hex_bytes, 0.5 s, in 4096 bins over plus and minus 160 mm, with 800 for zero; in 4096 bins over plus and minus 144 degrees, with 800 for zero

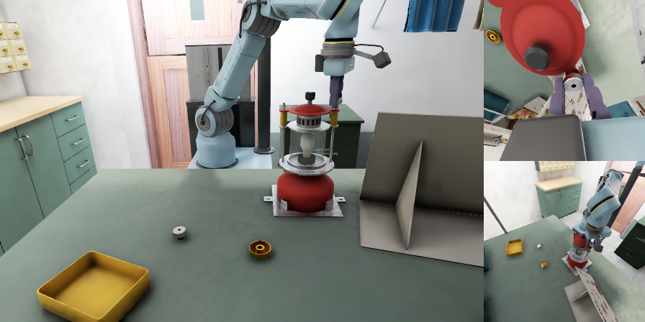R 199 144 683, 1 100 -1, 50 0 87, 25. Base. Camera 405, -1 39 92, 100 3 0

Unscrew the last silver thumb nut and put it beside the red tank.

76F8577FF7FE8004B5C25800800800
